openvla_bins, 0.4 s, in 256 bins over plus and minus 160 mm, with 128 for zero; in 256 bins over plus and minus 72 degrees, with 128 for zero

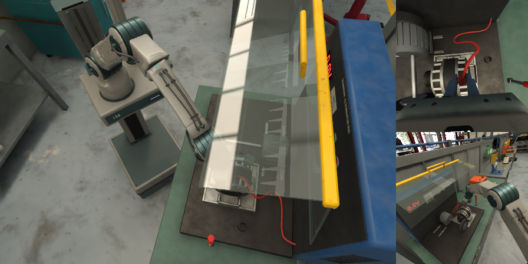R 120 147 775, 41 53 75, -21 85 -48, 20. Camera 1795, -4 -51 -86

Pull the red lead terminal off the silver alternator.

110 140 98 128 130 133 0
